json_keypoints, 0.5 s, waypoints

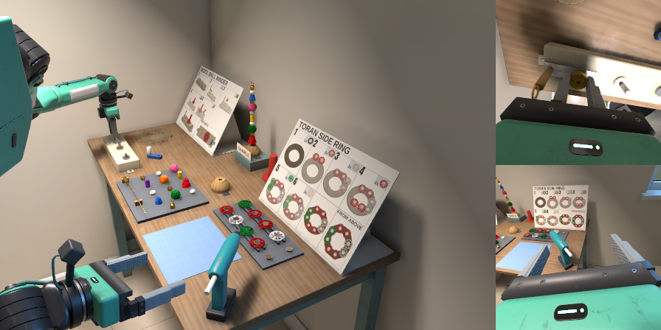R 493 -143 265, 68 71 -19, 73 -67 13, 110. L -10 866 75, 1 0 -100, 59 -81 0, 29. Base. Camera 693 -655 742, -8 88 -46, 100 9 0
{"right": {"points": [411.8, -228.3, 287.7, 445.5, -99.6, 257.1, 540.9, -186.5, 273.4]}, "left": {"points": [-10.7, 866.3, 195.3, 4.5, 846.7, 75.3, -24.3, 886.1, 75.2]}, "base": [0.0, 0.0, 0.000]}

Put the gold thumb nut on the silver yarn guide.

{"right": {"points": [411.7, -228.4, 287.6, 445.5, -99.7, 257.2, 540.8, -186.5, 273.4]}, "left": {"points": [-13.2, 862.6, 188.2, -6.6, 854.7, 68.2, -18.3, 870.9, 68.2]}}
